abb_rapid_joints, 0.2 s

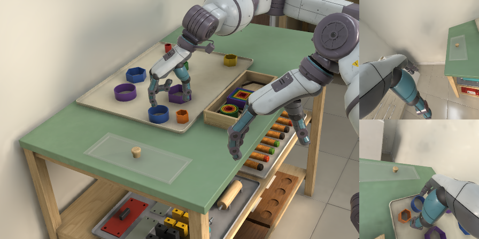R joints 131 35 -85 103 70 -70 46, 798 9 81, -1 0 -100, 90 44 -1, 53, tips 22 8 153, 21 108 155, 9 54 93. L joints 122 95 -41 135 89 -103 57, 468 442 256, 0 0 -100, -94 -35 0, 119, tips 22 14 152, 30 -130 154, 6 -130 154. Torso joints 268. Base. Camera 435 1254 843, 22 -81 -54, -97 -22 -6
T_ROB_R: MoveAbsJ [130.8,34.9,-84.5,103.1,69.8,-70.1,45.7], vmax, fine, tool0;
T_ROB_R: g_MoveTo 52.8;
T_ROB_R: Set_thumb [21.5,7.6,153.4];
T_ROB_R: Set_index [21.4,107.6,154.8];
T_ROB_R: Set_middle [8.9,54.1,93.0];
T_ROB_L: MoveAbsJ [121.8,94.5,-40.5,135.0,89.4,-102.5,57.3], vmax, fine, tool0;
T_ROB_L: g_MoveTo 119.0;
T_ROB_L: Set_thumb [21.5,13.7,151.9];
T_ROB_L: Set_index [29.9,-129.7,153.6];
T_ROB_L: Set_middle [5.8,-130.2,154.5];
Set_torso [268.1];
Set_base [0.0,0.0,0.0];

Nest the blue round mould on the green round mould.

T_ROB_R: MoveAbsJ [129.8,32.4,-84.8,97.3,68.7,-68.2,43.3], vmax, fine, tool0;
T_ROB_R: Set_thumb [21.6,7.5,153.4];
T_ROB_R: Set_index [21.5,107.9,154.8];
T_ROB_R: Set_middle [8.9,54.1,92.7];
T_ROB_L: MoveAbsJ [121.7,94.7,-40.6,135.1,89.5,-102.3,57.4], vmax, fine, tool0;
Set_torso [269.1];
